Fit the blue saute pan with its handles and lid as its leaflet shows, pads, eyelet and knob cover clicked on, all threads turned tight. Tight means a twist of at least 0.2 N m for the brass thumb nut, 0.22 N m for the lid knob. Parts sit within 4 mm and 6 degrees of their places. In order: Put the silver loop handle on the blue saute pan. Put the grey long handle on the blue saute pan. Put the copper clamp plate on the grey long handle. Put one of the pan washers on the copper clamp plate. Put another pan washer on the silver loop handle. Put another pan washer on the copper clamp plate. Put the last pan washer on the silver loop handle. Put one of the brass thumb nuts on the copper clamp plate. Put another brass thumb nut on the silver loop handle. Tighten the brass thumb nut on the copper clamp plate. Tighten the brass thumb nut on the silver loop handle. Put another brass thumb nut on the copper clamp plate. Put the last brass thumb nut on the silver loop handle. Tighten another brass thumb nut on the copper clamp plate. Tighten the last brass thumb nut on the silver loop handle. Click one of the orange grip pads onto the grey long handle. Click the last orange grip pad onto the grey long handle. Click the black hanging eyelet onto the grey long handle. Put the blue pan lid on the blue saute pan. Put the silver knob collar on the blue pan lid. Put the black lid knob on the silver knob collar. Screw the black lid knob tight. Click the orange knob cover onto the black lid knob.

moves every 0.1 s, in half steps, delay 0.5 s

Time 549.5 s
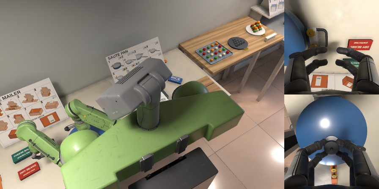C550 R408776410500600500451500587023t520480646i518520646m482519646r482482646e480734388 L358775383498600504415500447021t518519630i518482630m482483630r482518630e422737341

R503480499i500499500r500501500
R503466499r500501500
R503462499
R504466500
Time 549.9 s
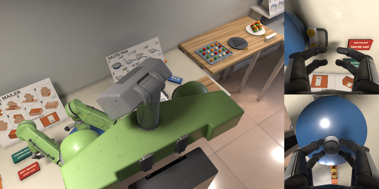C550 R408776410500600500451500587041t519471646i518528646m482528646r482472646e480734388 L358775383498600504415500447021t518519630i518482630m482483630r482518630e422736341

R504478500
hold
hold
Rt500499500
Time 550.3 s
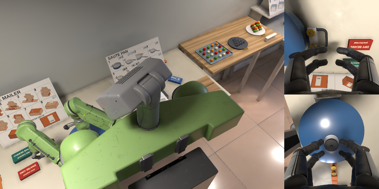C550 R408772410499600500451499587040t519472647i518528646m482528647r482472646e479733388 L358775383498600504415500447021t518519630i518482630m482483630r482518630e422736341

Rt500493502i500507502m500506502r500494502
Rt500480504i500521504m500521504r500479504
Rt500466502i500536502m500536502r500464502
Rt500463498i500538498m500538498r500462498
Ri500527496m500527496r500473496
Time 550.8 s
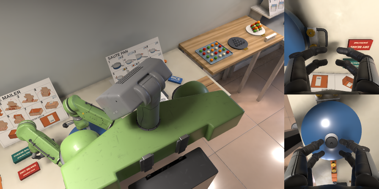C550 R408768410500600500451500587039t519472647i518528646m482528647r482472647e479731389 L358775383498600504415500447021t518519630i518482630m482483630r482518630e422737341

Rt500486497
hold
Rt500498499
R507498499t500506500i500497500m500498500r500503500 L504494500
